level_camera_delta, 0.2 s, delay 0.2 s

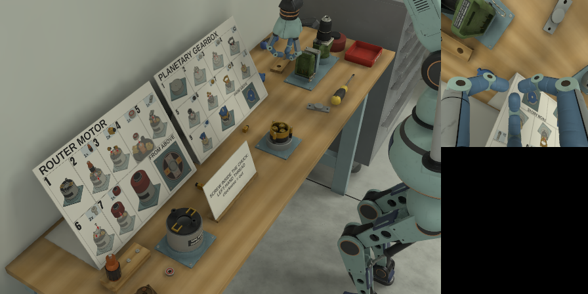R 215 936 1529, 0 100 2, -39 2 -92, 15, tips 0 -18 131, 12 7 130, -13 7 130. Base. Camera 1086, 0 66 75, 100 0 0

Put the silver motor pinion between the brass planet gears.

R513500600499491500506t500499502i503503503m496503503 B500500500
